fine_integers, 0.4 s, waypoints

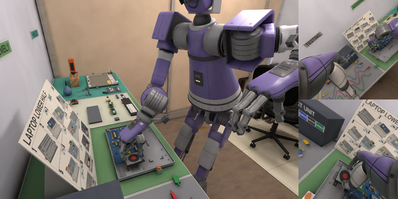R 458 58 56, 1 6 -100, 97 -24 0, 24, tips 15 22 124, 16 77 125, 7 45 63, -10 43 56. L 324 382 317, 0 0 -100, -90 44 0, 96, tips 15 12 123, 21 -106 124, 4 -106 125, -13 -107 122. Base. Camera 717 509 528, -54 -72 -43, -80 60 -1
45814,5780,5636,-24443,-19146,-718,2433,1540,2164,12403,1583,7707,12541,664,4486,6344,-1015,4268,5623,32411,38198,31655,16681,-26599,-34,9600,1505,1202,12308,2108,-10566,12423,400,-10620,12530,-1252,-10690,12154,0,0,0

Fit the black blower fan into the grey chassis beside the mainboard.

46508,7974,4349,-24720,-18805,-774,942,1619,3221,12198,1650,6702,12409,665,4495,6345,-1013,4251,5658,32401,38139,31656,16674,-26597,-24,9600,1505,1202,12308,2108,-10566,12423,400,-10620,12530,-1252,-10691,12154,-4,-10,-1
